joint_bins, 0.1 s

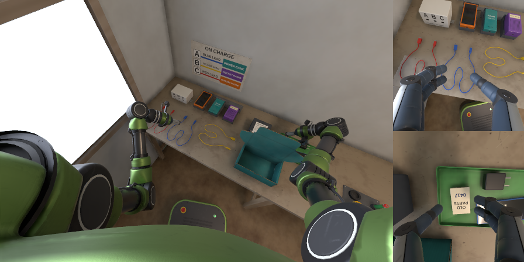R joints 35 36 54 40 -100 68, 603 -498 78, 10 -2 -99, -22 -98 -1, 58, tips 0 -38 145, 12 37 147, -12 37 147. L joints 16 3 115 54 -105 67, 554 222 199, 56 -15 -82, -26 -97 0, 43, tips 0 31 145, 12 -30 147, -12 -30 147. Torso joints 683. Base. Camera 101 10 874, 51 9 -86, 17 -99 0

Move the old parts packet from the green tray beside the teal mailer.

128 129 126 128 129 127 118 128 128 128 128 128 128 128 128 128 128 128 128 128 128 128 88 128 128 128 128 128 128 128 128 128 128 128 128 128
